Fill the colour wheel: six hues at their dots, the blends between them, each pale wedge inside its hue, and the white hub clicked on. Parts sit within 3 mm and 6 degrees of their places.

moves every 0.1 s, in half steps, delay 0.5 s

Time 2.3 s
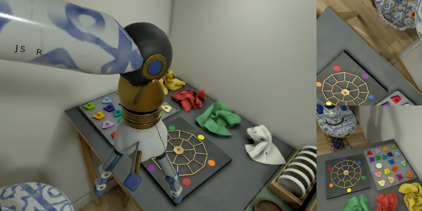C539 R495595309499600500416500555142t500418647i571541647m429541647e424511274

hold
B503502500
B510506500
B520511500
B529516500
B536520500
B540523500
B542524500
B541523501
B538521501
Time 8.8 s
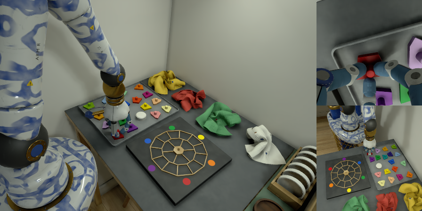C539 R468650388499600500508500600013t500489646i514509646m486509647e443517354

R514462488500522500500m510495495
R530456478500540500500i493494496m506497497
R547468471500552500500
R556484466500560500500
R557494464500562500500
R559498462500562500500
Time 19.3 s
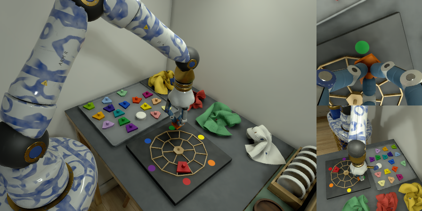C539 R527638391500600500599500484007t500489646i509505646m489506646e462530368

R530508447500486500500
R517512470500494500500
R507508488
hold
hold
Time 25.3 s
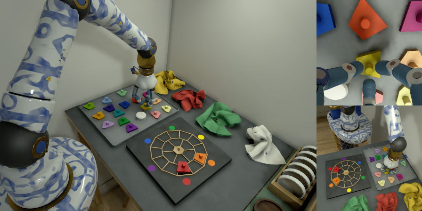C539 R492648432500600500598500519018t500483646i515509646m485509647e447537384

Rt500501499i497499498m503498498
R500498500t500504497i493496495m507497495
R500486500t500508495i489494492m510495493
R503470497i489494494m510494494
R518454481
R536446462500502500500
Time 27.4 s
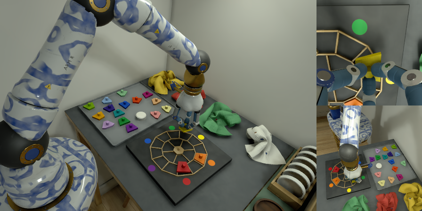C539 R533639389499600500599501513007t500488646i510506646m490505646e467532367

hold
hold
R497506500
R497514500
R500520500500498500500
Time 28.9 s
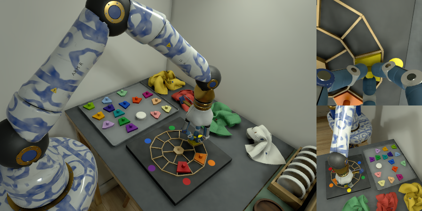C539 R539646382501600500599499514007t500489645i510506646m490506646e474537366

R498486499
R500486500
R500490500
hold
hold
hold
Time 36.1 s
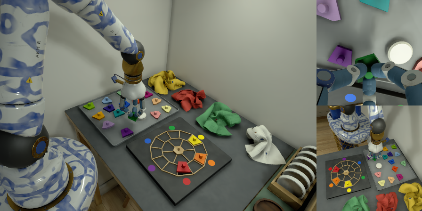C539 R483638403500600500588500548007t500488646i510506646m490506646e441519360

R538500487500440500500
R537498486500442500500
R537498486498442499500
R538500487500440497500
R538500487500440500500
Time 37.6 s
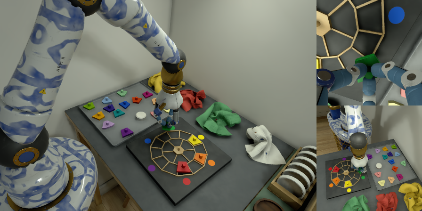C539 R516639391500600500437500577007t500488646i510506646m490506646e465524354

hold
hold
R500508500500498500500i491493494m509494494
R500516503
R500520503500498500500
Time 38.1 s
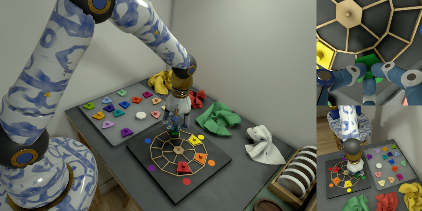C539 R521641389500600500425500566007t500488646i510506646m490506646e468526354

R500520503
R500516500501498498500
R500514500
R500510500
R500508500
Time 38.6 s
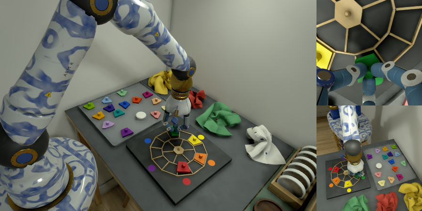C539 R521644390500600500424500565007t500488646i510505646m490505646e469527355

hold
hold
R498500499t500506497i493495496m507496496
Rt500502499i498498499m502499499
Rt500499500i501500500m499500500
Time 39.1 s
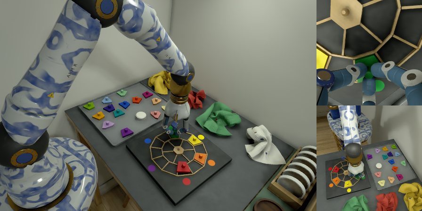C539 R521647390500600500424500565007t500488646i510505646m490505646e471529356

R500500500t500499500i501501500m499501500
Rt500498500i501501500m499501500
R500498500t500501500i500500499m501500500
R500486500t500497500i502501500m498501500
R496472502t500498500
R477460520i502501500
R454454538499502502500t500499500i503501500m498501500
R433468554t500499500m498501500
R422488565500502500500i502501501
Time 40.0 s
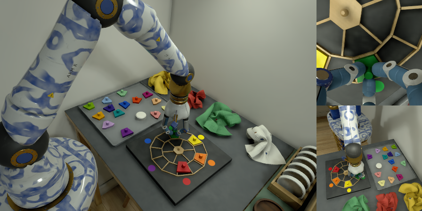C539 R521647390500600500424500565011t500486646i511507646m488507646e470528355

R414498572500504500500m499501501
R415500570
R415500570502502501500t500499500
R414500572502502501500
R414500572502502501500
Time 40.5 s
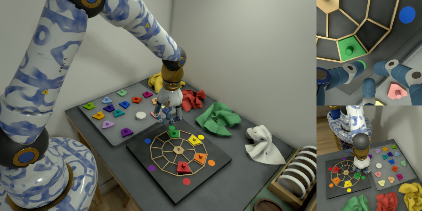C539 R512638397500600499424500565017t500483646i514508646m486508646e463524356

R415502570500502500500
R422506565500502500500
R431512557502502501500
R454520538502502501500
R478522518
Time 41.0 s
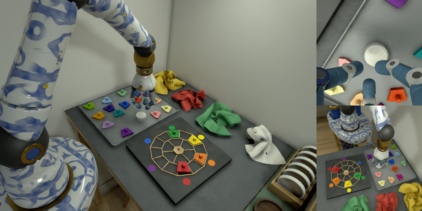C539 R486637419500600499426501568019t500482646i515509647m485509647e452524365

R493514505
hold
hold
R500500500
R500502500
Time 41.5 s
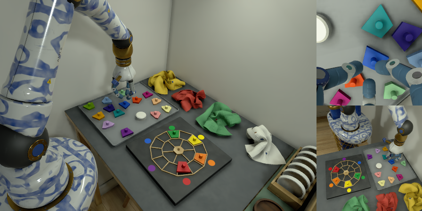C539 R469641434500600499428501569019t500482646i515509647m485509647e448528373

R502512501
R502524504
R502528504
R502526504t500502500i497499500m503498500
R502520501t500504500i495498500m505497500
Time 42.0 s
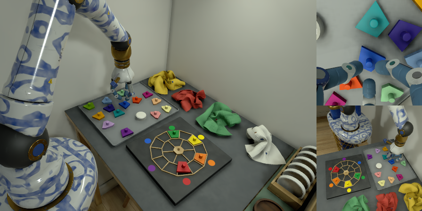C539 R468642434500600500428500569019t500482646i515509647m485509647e448528374

R500514500
Rt500504501i495497500m505497500
Rt500504501i495497500m505497500
Rt500501500i499499499m502499499
Rt500503497i495497496m505497496
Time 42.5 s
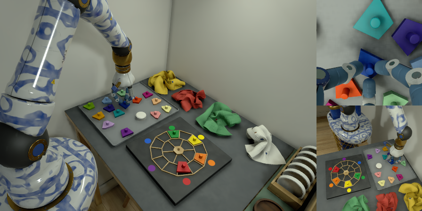C539 R469649435500600499427500569015t500484646i513508647m487508647e449531377

R500500500t500507496i491494494m509495494
R500486500t500509495i488493493m511494493
R503470497500504500500i489494494
R515452479500520500500
R529444454500536500500m510494494
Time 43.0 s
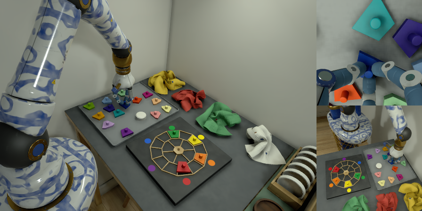C539 R468650435500600500428500569009t500486647i511506647m490506647e450532378

R545460431500546500500
R555484416499552502500
R560498410499556502500e500478462
R561500408500556500500
R560500410500556500500
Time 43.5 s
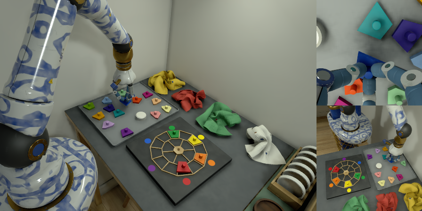C539 R472641430500600500438500579007t500487646i510506646m491505646e448526371

R561500408500556500500
R560500410497556500500
R560500407497556500500
R559502411500552500500
R551504421500544500500
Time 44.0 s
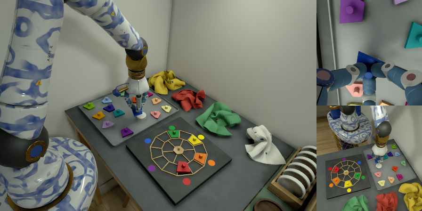C539 R488639405500600500486499599007t500487646i510506646m491505646e449520359

R535508446498528499500
R521512471
R508510486498502499500
hold
hold
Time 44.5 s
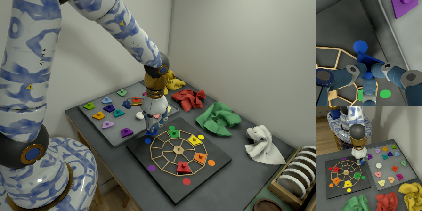C539 R503639381499600501535500594007t500487646i510506646m491505646e453519352

hold
R502506501500502500500
R500514503500504500500
R500518503500504500500
R502518501
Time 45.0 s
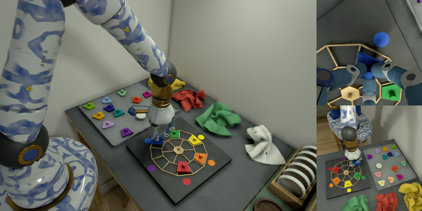C539 R506641377500600500540500592007t500487646i510506646m491505646e455519352

R502516501500502500500
R500514500
R500510500
R500506500
hold
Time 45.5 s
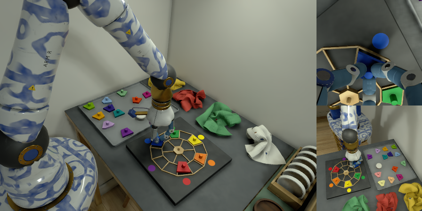C539 R506645377500600500542500591007t500487646i510506646m491505646e457521354

hold
Rt500506497i492495496m507495496
Rt500502499i497498499m502498499
Rt500499500i501500500m499500500
Rt500499500i501501500m499501500
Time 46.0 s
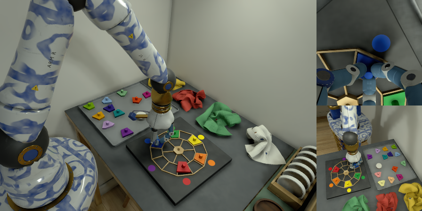C539 R506647377500600500543500590009t500486646i510506646m490506646e458522355

R500502500t500498500i502501500m499501500
Rm499501500
R500500500t500498500i502501500m498501500
R500490500t500497500i503502500m497502500
R497476500500498500500i503502500m497502500
R483460512500490500500t500499500i503502500m497502500
R466454526500480500500
R449468541500472500500
R437486549500466500500
R430496554499464502500
R432502553499466502500
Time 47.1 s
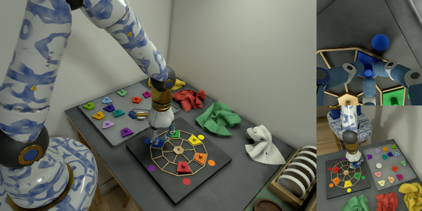C539 R505643378500600500541500591017t500482646i514508646m487508646e454519353

R436508551502470501500
R444514544502474501500
R463520530500484500500
R484522513500494500500
R495516503
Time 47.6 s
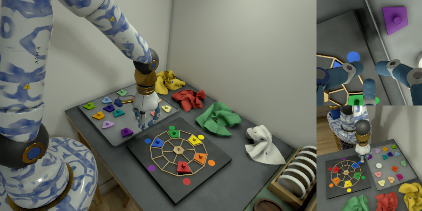C539 R489638390500600499513501599019t500483646i515509646m485509646e446517352

hold
hold
hold
R498498496
R493496489
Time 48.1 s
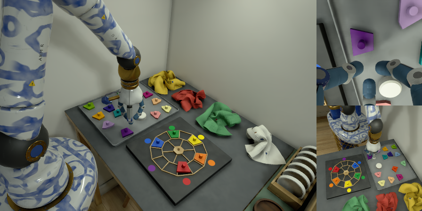C539 R479642399500600499497501600019t500483646i515509646m485509646e446518357

R489496478
R484498472
R486500473
R491500482
R496500492500500500500
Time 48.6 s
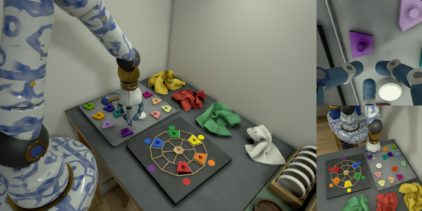C539 R478642398500600499497501600019t500483646i515509646m485509646e445518355

hold
R500500500
hold
R500502500
R500512500
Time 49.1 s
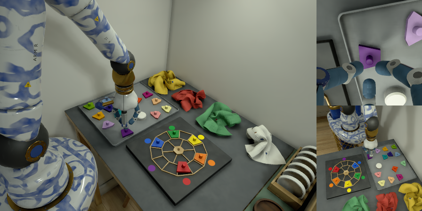C539 R475642392500600500497500600019t500483646i515509646m485509646e443516352

R500522500
R500528500
R500526500t500502500i499499500m502499500
R498520499t500504500i497498500m504498500
R500514500
Rt500504500i496498500m504498500
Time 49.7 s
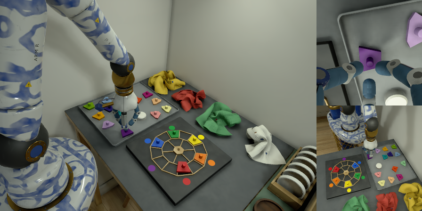C539 R475645392500600500497500600019t500483646i515509646m485509646e444517354

Rt500504500i496498500m504498500
Rt500504500i496498500m504498500
Rt500500499i499499500m501499500
R500498500t500503498i495497497m505497497
R498488499t500506496i491494494m509495494
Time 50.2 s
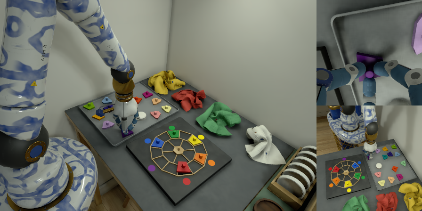C539 R475650392500600500497500600011t500487646i512507646m489507646e447519357

R501474498500502500500t500509496i489493493m511494493
R508460491502518501500t500508496i490494494m510495494
R518450481502536501500
R529460470500548500500
R540478460500556500500
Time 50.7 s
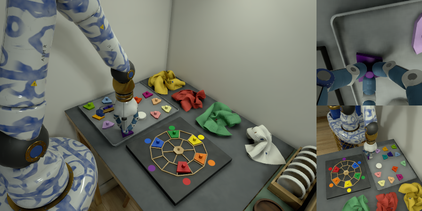C539 R475648392500600500497500600008t500488646i511506646m491505646e446518356

R545490454500560500500
R546498452500558500500
R545500454497558500500
R548500454497558500500
R546500452500558500500
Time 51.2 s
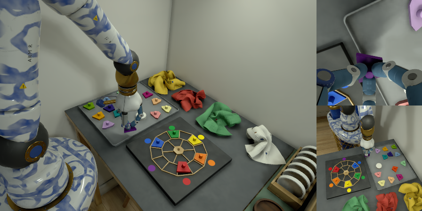C539 R481639386500600501532499595007t500488646i511506646m491505646e443515347

R546500452500558500500
R546500452498558499500e512504507
R545500454498556499500e514506511
R544502455500552500500
R542504457501546498500
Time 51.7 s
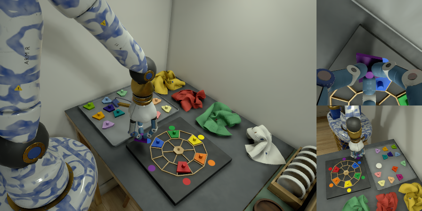C539 R493638374500600500574500568007t500488646i511506646m491505646e445515346

R531510468498530499500
R521512481498512499500
R509508492
hold
hold
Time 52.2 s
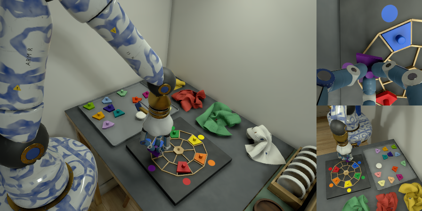C539 R506639360500600500598500517007t500488646i511506646m491505646e451517348

hold
R500508500
R502514501
R502518501
R500520500
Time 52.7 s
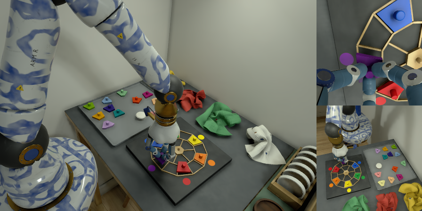C539 R508640357500600500599500512007t500488646i511506646m491505646e453518349

R500518500
R500514500
R500508500
R500506500
hold
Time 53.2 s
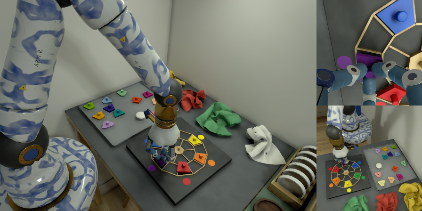C539 R509644357500600500599500512007t500488646i511506646m491505646e455519350

hold
R499500502t500505498i493495496m507496496
Rt500502499i497498499m502499499
R500500500t500499500i501500500m499500500
Rt500499500i501501500m499501500
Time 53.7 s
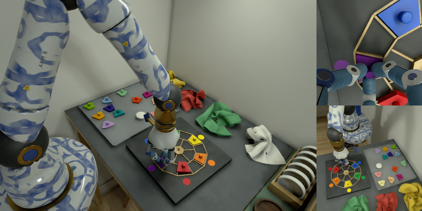C539 R509647357500600500599500512007t500488646i511506646m491505646e458520352

Rt500498500i502501500m499501500
hold
hold
R500496500t500498500i502501500m498501500
R500486500i503501500
R499474504500498500500t500498500i502501500m497502500
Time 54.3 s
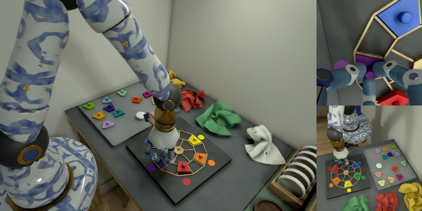C539 R509647358500600500599500512011t500486646i512507646m489506646e458520352

R490460528500482500500m497502500
R482456555500464500500t500499500
R472470580500452500500t500499500
R467488595500446500500
R467498602500444500500
R464500602500444500500
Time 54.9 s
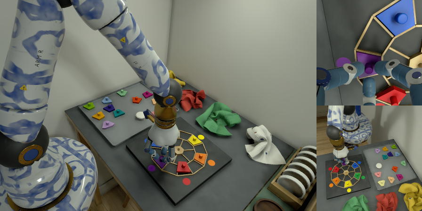C539 R508641360500600500598500518017t500484646i515508646m486508646e454518350

R464500602502442501500
R465500600502442501500
R464500602500444500500
R464500602500444500500
R467498602502442501500
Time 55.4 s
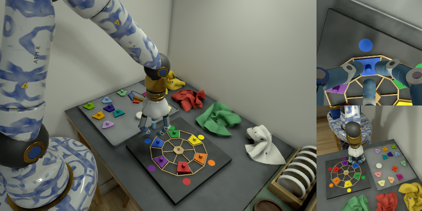C539 R500637383501600500581500559019t500483646i515508646m485509646e449518352

R467498602502442501500
R465500600501444498500
R464500599503446500500
R467506595502448501500
R472512585500454500500
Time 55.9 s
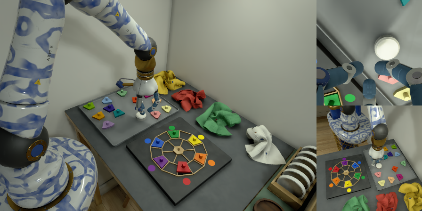C539 R490637414500600499532501595019t500483646i515508646m485509646e449523365

R482520555501472498500
R491524524503490500500
R498514506
hold
R500500500
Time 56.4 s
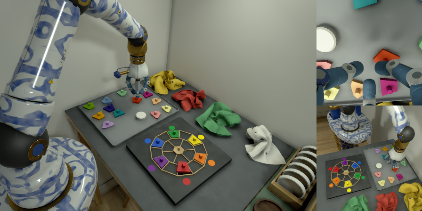C539 R482638438500600499486501599019t500483646i515508646m485509646e450530376

hold
R501502498
R503512500
R504522501
R503528503
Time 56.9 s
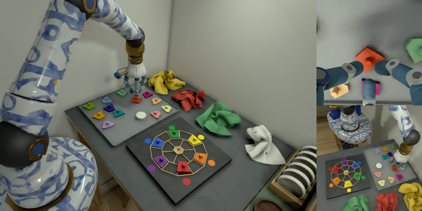C539 R480642444500600500478500598019t500483646i515508646m485509646e451535381

R502528501t500501500i498499500m502499500
R501522498t500504500i496498500m504498500
R501512498
R500504500t500504500i496498500m504498500
Rt500504500i496498500m504498500
